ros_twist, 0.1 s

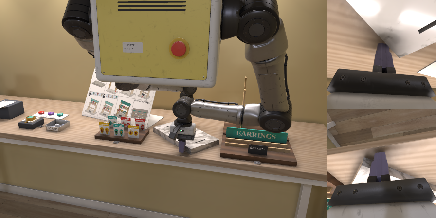R 273 -24 4, -1 0 -100, 2 100 0, 0. L 564 3 11, 2 -2 -100, 2 100 -2, 0. Base. Camera -703 -172 508, 92 21 -32, 23 -97 0

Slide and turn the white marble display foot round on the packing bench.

right_twist: {linear: {x: 0.001, y: -0.024, z: 0.002}, angular: {x: 0.00, y: 0.00, z: 0.00}}
right_gripper: {position: 0.000}
left_twist: {linear: {x: -0.003, y: 0.016, z: 0.001}, angular: {x: 0.00, y: 0.00, z: 0.00}}
left_gripper: {position: 0.000}
cmd_vel: {linear: {x: 0.000, y: 0.000}, angular: {z: 0.00}}
